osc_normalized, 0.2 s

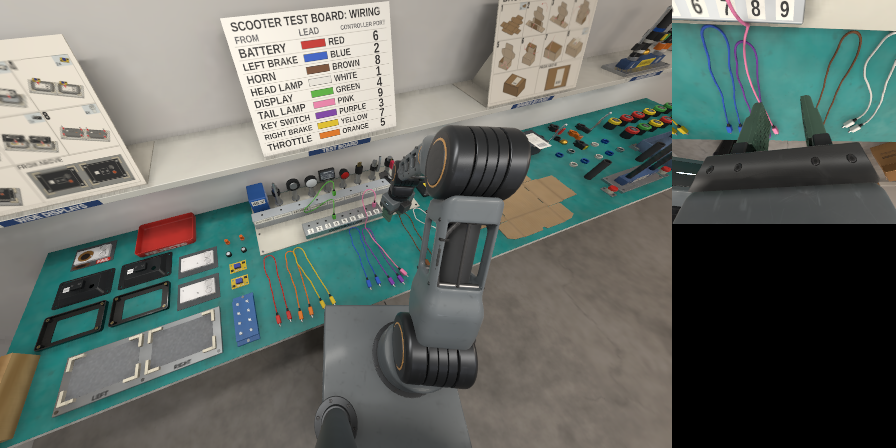R 497 -32 933, 2 0 -100, 54 -84 1, 40. Base. Head 0 55. Camera 12 166 1559, 57 0 -82, 0 -100 0

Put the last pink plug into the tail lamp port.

[-0.271, -0.057, -0.037, -0.177, 0.261, 0.044, 0.15, 0.000, 0.000, 0.000, 0.000, 0.000]
